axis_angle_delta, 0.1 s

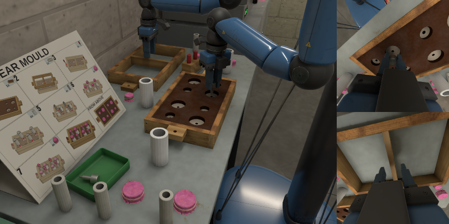R 619 -211 78, 0 0 -100, -12 -99 0, 44. L 312 30 85, 0 0 -100, 78 63 0, 21. Base. Camera 248 925 555, 20 -81 -55, -97 -24 0

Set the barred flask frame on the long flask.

right position: 0.0 0.0 0.0
left position: 0.6 1.2 1.6; rotation: 0.83 0.21 -0.51 1.5; gripper: 0.0
base: 0.0 0.0 0.0
